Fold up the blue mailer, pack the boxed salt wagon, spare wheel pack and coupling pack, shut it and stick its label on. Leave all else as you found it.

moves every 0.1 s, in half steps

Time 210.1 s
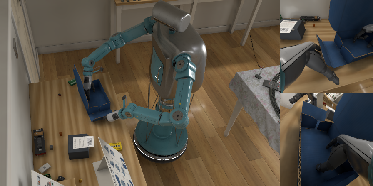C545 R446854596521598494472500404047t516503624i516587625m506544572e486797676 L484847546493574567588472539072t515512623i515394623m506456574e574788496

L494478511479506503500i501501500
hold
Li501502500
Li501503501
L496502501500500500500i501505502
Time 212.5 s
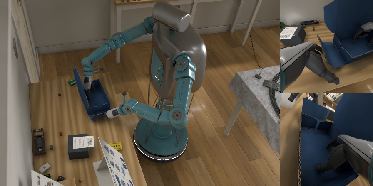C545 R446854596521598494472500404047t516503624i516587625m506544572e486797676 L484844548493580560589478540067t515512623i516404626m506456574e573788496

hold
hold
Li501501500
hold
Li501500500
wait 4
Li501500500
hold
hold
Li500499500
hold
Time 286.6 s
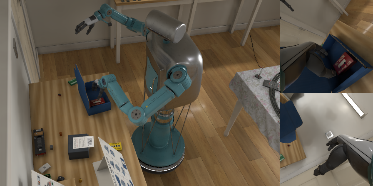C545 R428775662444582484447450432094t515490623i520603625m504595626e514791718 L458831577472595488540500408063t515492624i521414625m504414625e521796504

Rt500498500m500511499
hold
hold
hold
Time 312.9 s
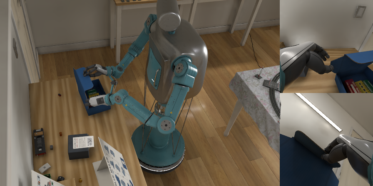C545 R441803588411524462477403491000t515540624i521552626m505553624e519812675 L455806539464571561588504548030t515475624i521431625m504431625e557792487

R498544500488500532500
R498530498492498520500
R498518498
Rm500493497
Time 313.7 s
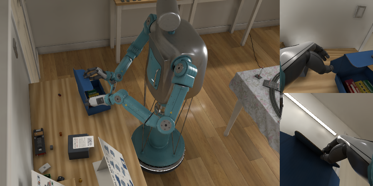C545 R441806588409514462486401495000t517538624i524551626m505552624e517812673 L455806539464571561588504548030t515475624i521431625m504431625e557792487

R506468500516500466500i497502500m500502500
R504464500516500466500t499499499i499504501m500503500
R508466502514498470500t499498499i500503500m500503500
R514468506510498476500t500495499i500508499m500506500
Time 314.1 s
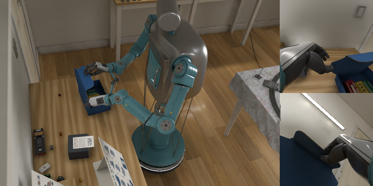C545 R443799589415539464464408485003t516536624i522553626m505556624e523814676 L455806539464571561588504548030t515475624i521431625m504431625e557792487

R522470510508500482500t500489501i499517499m500511501
R530468512506500488500t500488501i499518499m499513501
R532470514504500492500t499492501i499512499m499509501
R528474516502500490500
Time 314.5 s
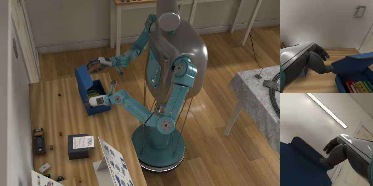C545 R449793592419548465456412481029t515525625i521570625m504568625e523813679 L455806539464571561588504548030t515475624i521431625m504431625e557792487

R504486522498496482500i500499500
R478500528494492472500m500501500
R464506532492490468500e456462546
R464508532492490466500
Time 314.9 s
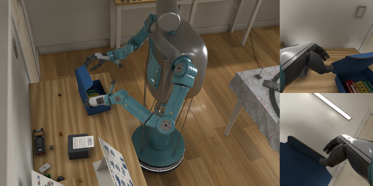C545 R445794597433561459440422482030t515524625i521569626m504569625e517808686 L455806539464571561588504548030t515475624i521431625m504431625e557792487

R466508532490490466500
R466508532490490466500
R464508532492490466500
R464508530492490466500
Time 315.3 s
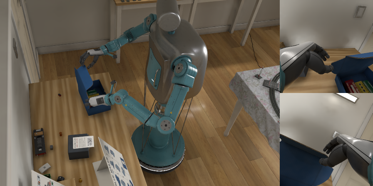C545 R439796604453573450424438481030t515524625i521569626m504569625e510798696 L455806539464571561588504548030t515475624i521431625m504431625e557792487

R464508532490490466500
R464508532490490466500
R464510532492490466500
R464510532492490466500
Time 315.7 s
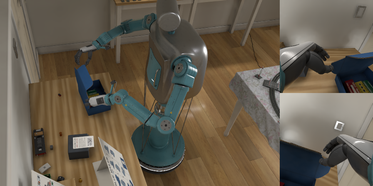C545 R433798609473578443413455479030t515524625i521569626m504569625e503785704 L455806539464571561588504548030t515475624i521431625m504431625e557792487

R460512536490490466500
R454516542490490466500
R454518544490492466500
R458516538490492468500
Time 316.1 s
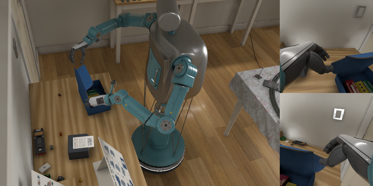C545 R423801619500577436406479475030t515524625i521569626m504569625e498774707 L455806539464571561588504548030t515475624i521431625m504431625e557792487

R466514528490490468500
R474514520492490468500
R486522510494492476500e482504478
R494526504496494486500
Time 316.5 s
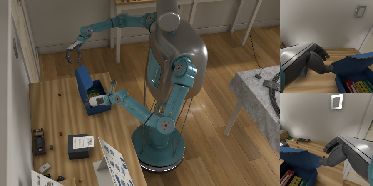C545 R419805622519571432405496469030t515524625i521569626m504569625e494773703 L455806539464571561588504548030t515475624i521431625m504431625e557792487

R498518502498498494500
hold
hold
hold
R502508492500500498500t500506500i500494500m500495500 L494508506502500498500t500495500i500505500m500505500
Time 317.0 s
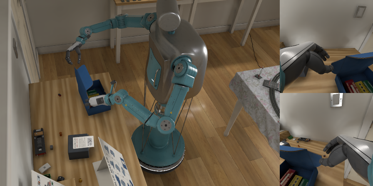C545 R419807622520571432405497469030t515524625i521569626m504569625e493774702 L455806539464571561588504548030t515475624i521431625m504431625e557792487

R504518484 L486516514
R508530474t500506500i500494500m500495500 L480526524500502498500t500495500i500505500m500505500
R510536466t500505500i500494500m500494500 L480534532t500495500i500506500m500505500
R510534464t500505500i500494500m500495500 L482536532500500500500i500505500m500505500
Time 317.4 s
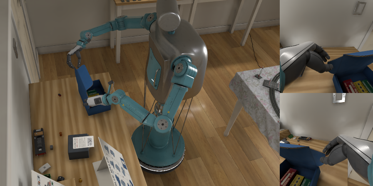C545 R420812617521570432405498469017t515531625i521562626m504564626e493777699 L452812543466571561588502547019t515470624i521437626m504436625e553795492

R508530470t500505500i500494500m500494500 L486532526t500496500i500506500m500505500
R506518482t500505500i500493500m500494500 L492520516t500496500i500506500m500505500
Rt500505500i500493500m500494500 Lt500496500i500506500m500505500
Rt500505500i500493500m500494500 Lt500496500i500506500m500505500
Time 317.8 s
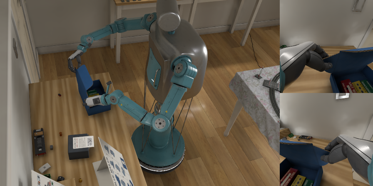C545 R422816613521570432405498469004t515537625i521555626m504556626e492779697 L450816547465571561588502547007t516465624i521444626m504442626e552798496

Rt500505500m500494500 L500500500t500495500i500506500m500506500
Rt500502499m500499499 Lt499495500m500506500
R500502500502504500500t501512495i499491496m500497497 L500500500500498500500t499497500
R504504502502516498500t503523490i499485494m500494496 L504502502500486500500t501490496i499508497m501503498
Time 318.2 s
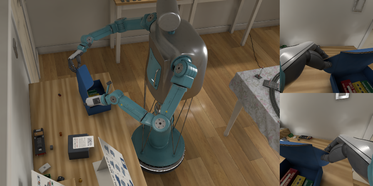C545 R422816613520571432405498470000t515537625i521551626m504553625e492779697 L450816547465571561588502548000t515463625i521448626m504447626e552798496

R508506502500528498500t504530486i498482491m501491496 L508506506500472500500t502479491i498514494m501506496
R510506504500534500500m501492496 L508506508500466500500t504471486i498518491m501509494
R512506502500534500500t504530486i496483492m501491496 L508506506502464500500e504532544
R512506500498534500500 L508506506502464500500i499519491m500511494
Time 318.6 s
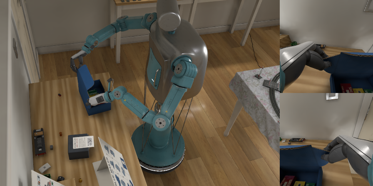C545 R423817614505571429400499492000t515539624i523550625m505553625e496779702 L451816548452570552575502566000t515461624i520450625m504447626e554804504

R514508500498534500500m500490495 L510506510500464500500
R516508498500536498500 L510506512500464500500i498518491
R518508498500536498500e524540486 L510506514500464498500
R520508496500536498500 L510508516500464498500
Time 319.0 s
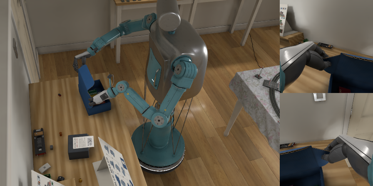C545 R425817614489570430401498515000t514540624i521550626m505554626e502786701 L452816549441570540558502581000t514461624i522451625m502446626e554810515

R522508492500536498500 L510506520502464500500e484510550
R522506490500536498500 L510506522502464500500e474502540
R520506488498534500500 L506506522500466500500e474502544
R514506490498520500500t505528487i498481491m500488494 L504504518500478498500
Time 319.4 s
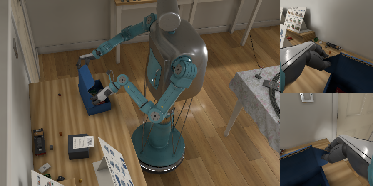C545 R429817614468570436410498543000t514540624i521551626m505554626e506795695 L455817552431569521532502595000t514460624i522450625m502446626e550811524

L500504512
R502504492500500498500 L496504506502500500500
hold
hold
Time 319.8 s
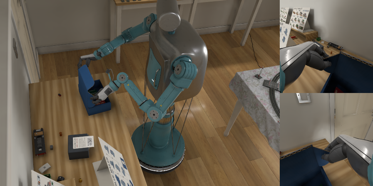C545 R429817614466569436411498546000t514540624i521551626m503554625e506796694 L455817552431569519528502596000t515460624i523450625m502447625e549812526

R518506480500510498500t505525489i498482491m501490495 L498506526500490498500t505476490i497517492m503510495
R534508466500520498500t505520492i499485493m501492496 L498506548500480500500t504481493i497514494m503509496
R540510462498516502500t504516494i499486494m501493497 L500510556500484504500t503485495i498513495m502507497
R538514470494508508500t501514495i497486494m501497499 L506516546496492510500t501487495i499513495m500504498
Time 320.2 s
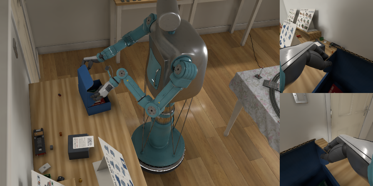C545 R434817610458569441417498556000t519540624i525555627m504550624e508802688 L455817558428568511517503599000t518461624i521445627m505449624e547812535

R540524482492500516500t497513496i495485495m501501501 L518526540494502516500t499489496i499514495m500502499
R546532492490492520500t497512496i496486495m501499500e552514526 L528534538492508520500t497490496i498514495e534514492
R546542500492488520500t497510496m500498499e554506536 L532542532492512520500t497492497i499515495
R540546502492484518500t497508497i498483495 L530546528492516516500i499516495
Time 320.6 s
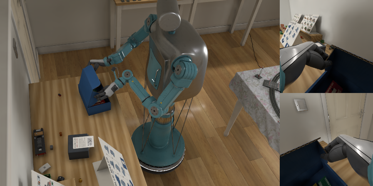C545 R440820611449560438418489557000t519541624i522559628m504553626e518805692 L461820562420559506515511598000t519459624i522441628m504447625e553814535

R536552502494484512500t498507498i498483495 L528552526494518512500t497493498i499516495m500504498
R530554502496484508500 L524552520494518510500
R522554506498484506500 L520554514496516506500t498493498
R516552508500486504500t500509497i498482495m501496498 L516550508498514502500m500504498
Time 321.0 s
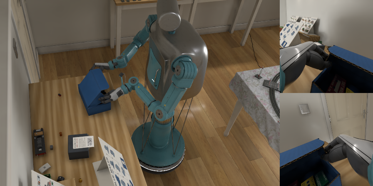C545 R447830614447551432416481551004t517538625i523561628m503553625e528805697 L468830565414550509521520596004t517461624i522439628m504446626e561817531

R510538502 L508534506498512500500t500492497
R504520498502494498500m501498499 L502518504500508498500i498517495m500503499
R502512496
Ri498484495
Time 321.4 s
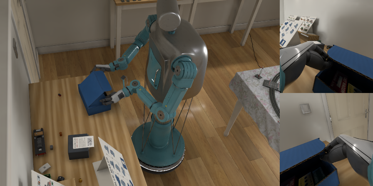C545 R448833615448549430415479549005t519536625i523560628m504552625e530806698 L469833565414549511524521595005t518463624i522439628m504447625e563817529

R502510496t499509498i498488497m500499500
Rt500503499i499496499
Rt500499500i500501500m500501500
Ri500502501m500502500
Rt499499500i500504501m500503500
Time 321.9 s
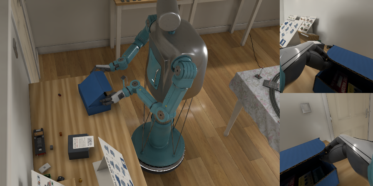C545 R448834615449550430415480548009t519534625i523563629m504554625e530805698 L469834565414550511524521595005t518463624i522439628m504447626e563817529

Rt499498500i500505501m500503500
Rt499494500i500507500m500506500
Rt498490499i499508496m500510499 Lt500490497m500502499
Rt497486499i499511494m500518500
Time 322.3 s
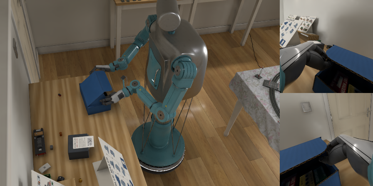C545 R448834614450551430414480547019t518530625i522569629m504559625e530805698 L469834565414550511524521595003t518462624i522440628m504448625e563817529

Rt497484499i499516492m500517500
Rt498487500i499519494m500515501
Rt499491500i500508500
Rt500497500i500498503
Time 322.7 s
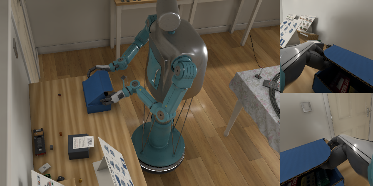C545 R448834614450551430414480547053t515514625i521586622m504578625e530805698 L469834565414550512525520595000t519461624i522443627m504449625e563817529

Rt500501500
Rt500501500i500495502
Rt500501500
hold
Ri500499500
hold
R502500502
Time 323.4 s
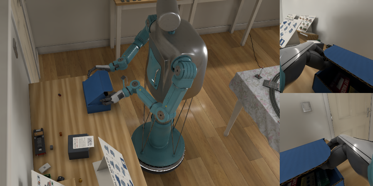C545 R448834614450551430414480547050t515514624i521579625m504579626e530805698 L469834565414550512525520595000t519461624i522443627m504449625e563817529

R514494516500494504500e504482526
R528488530500486508500e512466548
R532490536504480508500e512456558
R528490538508478504500
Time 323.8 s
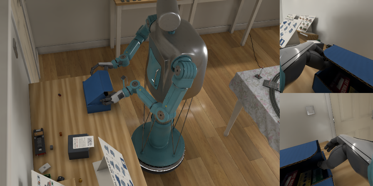C545 R454832620456550426410475537050t515514624i521579625m504579626e532799706 L469834566414550512526520595000t519461624i522443627m504449625e563817529

R516486542512476498500
R506480548514476494500
R498476550516476492500
R490468542518478490500
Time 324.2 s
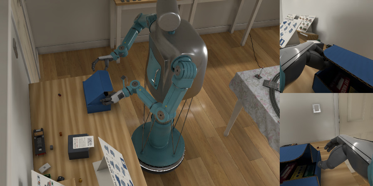C545 R456828631471560425404477518050t515514624i521579625m504579626e527782719 L469834566414550512526520595000t519461624i522443627m504449625e563817529

R484446506524482492500
R482426470528484494500
R484428456530486494500
R486442456530486494500
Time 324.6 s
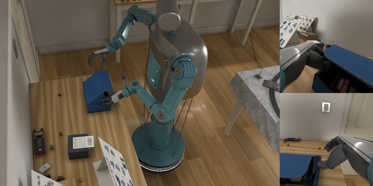C545 R452815626482575437402479503050t515514624i521579625m504579626e515769721 L469834565414550512526520595000t519461624i522443627m504449625e563817529

R492456452530484494500 Li499511496m500501499
R498466448532484494500
R508476440532484494500
R516484434530484494500
